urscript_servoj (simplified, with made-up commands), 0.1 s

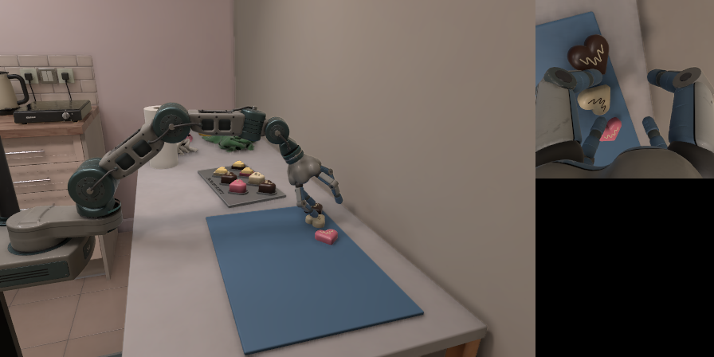R joints 8 -4 46 57 11 42 49, 862 -129 78, 54 -19 -82, 32 -86 41, 96, tips 0 -58 157, 57 0 157, 0 57 157, -57 0 157. Torso joints 577. Base. Camera 394 -1010 517, 29 89 -35, 95 -30 1
servoj([0.1437, -0.0613, 0.8070, 0.9904, 0.1982, 0.7398, 0.8572])
rq_move(103)
set_thumb([0.000, -0.058, 0.157])
set_index([0.057, 0.000, 0.157])
set_middle([0.000, 0.057, 0.157])
set_ring([-0.057, 0.000, 0.157])
set_torso([0.577])
set_base([0.000, 0.000, 0.0000])

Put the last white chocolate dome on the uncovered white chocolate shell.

servoj([0.1601, -0.0508, 0.8383, 0.9664, 0.1802, 0.7318, 0.8525])
rq_move(102)
set_thumb([0.000, -0.057, 0.157])
set_middle([0.000, 0.058, 0.157])
set_ring([-0.058, 0.000, 0.157])
set_base([0.000, 0.000, -0.0003])
